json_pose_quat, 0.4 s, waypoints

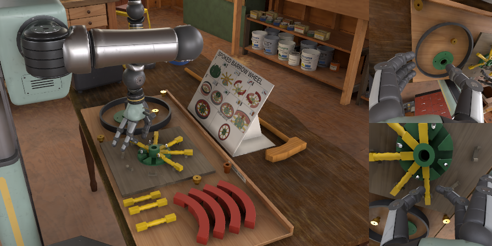R 345 8 840, 2 -2 -100, -90 -43 0, 20, tips 0 -20 145, 23 99 133, 0 18 146, -23 100 132. L 476 410 957, -7 -23 -97, 6 -97 23, 64, tips 0 42 145, 23 -39 147, 0 -39 147, -23 -39 147. Base. Camera 20 -1168 1587, 34 80 -49, 92 -40 0
{"right": {"position": [0.345, 0.008, 0.840], "rotation": [0.005, 0.845, -0.535, 0.013], "gripper": 0.020, "thumb": [0.000, -0.020, 0.145], "index": [0.023, 0.099, 0.133], "middle": [0.000, 0.018, 0.146], "ring": [-0.023, 0.100, 0.132]}, "left": {"position": [0.476, 0.410, 0.957], "rotation": [0.116, 0.992, 0.023, -0.039], "gripper": 0.064, "thumb": [0.000, 0.042, 0.145], "index": [0.023, -0.039, 0.147], "middle": [0.000, -0.039, 0.147], "ring": [-0.023, -0.039, 0.147]}, "base": [0.000, 0.000, 0.000]}

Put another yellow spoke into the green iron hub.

{"right": {"position": [0.315, -0.151, 0.850], "rotation": [0.013, 0.946, -0.323, -0.004], "gripper": 0.021, "index": [0.023, 0.103, 0.128], "ring": [-0.023, 0.102, 0.130]}, "left": {"position": [0.476, 0.409, 0.958]}}
